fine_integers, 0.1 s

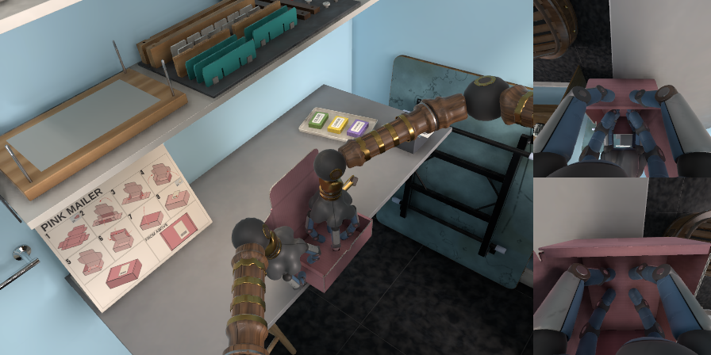R 729 -63 921, 0 0 -100, -71 70 0, 40, tips 0 -30 179, 30 -1 179, 1 30 179, -30 -1 179. L 720 102 980, 2 -48 -88, 68 65 -34, 44, tips 0 32 179, 32 0 179, 0 -32 179, -32 0 179. Base. Camera 219 594 1940, 56 -48 -67, -73 -67 -13
72946,-6261,92109,-12126,28976,36,4041,0,-3015,17881,3024,-98,17891,123,2986,17900,-3036,-55,17894,71954,10180,98028,10466,26671,-6740,4437,0,3156,17872,3160,20,17902,16,-3241,17927,-3240,40,17929,0,0,0

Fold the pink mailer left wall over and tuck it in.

72841,-6377,91005,-12135,28998,26,4603,0,-3219,18039,3324,2,18091,-76,3279,18096,-3231,-25,17995,71981,10453,98172,10043,25555,-8634,4428,0,3130,17860,3200,9,17918,19,-3256,17918,-3268,-4,17916,0,-2,2
